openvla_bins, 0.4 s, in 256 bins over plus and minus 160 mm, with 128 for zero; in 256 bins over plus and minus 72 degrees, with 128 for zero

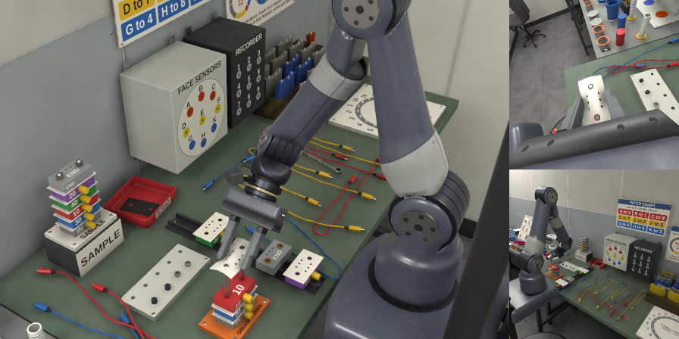R -37 163 1102, -38 92 -6, -85 -32 42, 40. Base. Camera 943, 1 -81 -59

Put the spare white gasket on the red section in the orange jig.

128 133 131 128 128 128 92 128 128 128
